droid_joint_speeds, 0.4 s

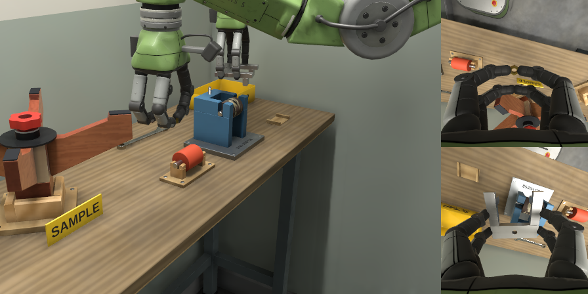R joints -21 -6 63 56 111 156 26, 485 -53 178, -3 -4 -100, -29 96 -3, 81, tips 18 -48 146, 18 49 146, -18 48 147, -18 -49 146. L joints 27 -38 87 63 121 146 15, 390 353 181, 0 0 -100, -18 98 0, 8, tips 18 11 131, 18 -13 130, -18 -6 130, -18 6 129. Torso joints 784. Base. Camera -32 922 447, 45 -80 -39, -87 -50 3

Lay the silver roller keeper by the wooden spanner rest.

[0.16, -0.56, 0.60, -0.18, -0.07, -0.14, -1.16, 0.48, 0.000, 0.000, 0.000, 0.000, 0.000, 0.000, 0.000, 0.000, 0.000, 0.000, 0.000, 0.000, 0.00, 0.01, 0.00, 0.00, 0.00, 0.00, 0.00, 1.00, 0.000, 0.000, 0.000, 0.000, 0.000, 0.000, 0.000, 0.000, 0.000, 0.000, 0.000, 0.000, 0.000, 0.000, 0.000, 0.000]
